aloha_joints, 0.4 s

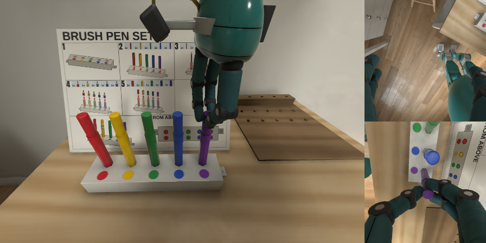R joints 80 60 -70 132 84 -87 102, 329 -144 160, 6 0 -100, 97 -23 6, 3, tips 0 -10 145, 12 8 146, -12 12 146. L joints 6 129 22 108 -47 94 -60, 313 358 418, 0 -1 -100, 0 -100 1, 126, tips 0 75 145, 12 -74 147, -12 -74 147. Torso joints 486. Base. Head -24 37. Camera 187 -35 277, 73 -33 -60, -41 -91 0
[0.104, 2.254, 0.390, 1.877, -0.813, 1.636, -1.053, 1.00, 0.000, 0.075, 0.145, 0.012, -0.074, 0.147, -0.012, -0.074, 0.147, 1.397, 1.055, -1.223, 2.302, 1.460, -1.522, 1.779, 0.02, 0.000, -0.010, 0.145, 0.012, 0.008, 0.146, -0.012, 0.012, 0.146, 0.486, 0.000, 0.000, 0.000, -0.420, 0.640]

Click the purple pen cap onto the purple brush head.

[0.105, 2.256, 0.391, 1.874, -0.812, 1.637, -1.053, 1.00, 0.000, 0.075, 0.145, 0.012, -0.074, 0.147, -0.012, -0.074, 0.147, 1.387, 1.047, -1.236, 2.300, 1.435, -1.520, 1.783, 0.00, 0.000, 0.004, 0.138, 0.012, -0.003, 0.141, -0.012, 0.001, 0.142, 0.485, 0.000, 0.000, 0.000, -0.419, 0.639]
